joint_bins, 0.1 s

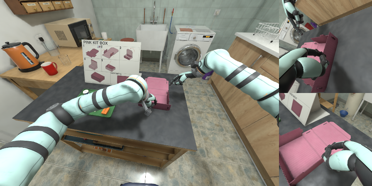R joints 78 59 -48 80 124 -88 58, 604 -183 114, -43 40 -81, 90 26 -35, 0, tips 28 66 79, 24 93 102, 4 33 54. L joints 77 31 -50 110 84 -107 70, 495 -21 74, -2 12 -99, -73 68 10, 0, tips 28 -66 79, 24 -92 102, 4 -33 54. Torso joints 157. Base. Head 2 31. Camera 210 3 470, 70 4 -71, 4 -100 -1

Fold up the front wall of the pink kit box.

120 130 135 127 130 138 122 0 128 128 128 128 128 128 128 128 128 135 126 126 120 139 123 130 1 128 128 128 128 128 128 128 128 128 128 128 128 128 128 128
